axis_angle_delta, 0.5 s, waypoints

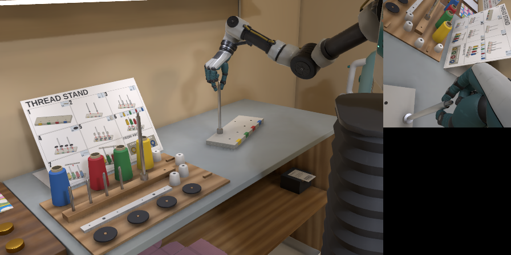R 544 -418 212, 0 0 -100, 60 80 0, 4, tips 15 33 124, 16 61 125, 6 44 74, -10 40 66, -22 39 59. Base. Camera 232 861 523, 30 -89 -34, -95 -30 -5

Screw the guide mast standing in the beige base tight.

position: 0.0 0.0 0.1; rotation: 0.07 0.01 -1.00 4.5; gripper: 0.0; thumb: 0.1 0.5 -0.1; index: 0.2 -0.8 -0.1; middle: 0.0 0.0 -0.1; ring: 0.0 0.0 0.0; little: 0.0 0.0 -0.1
base: 0.0 0.0 0.0
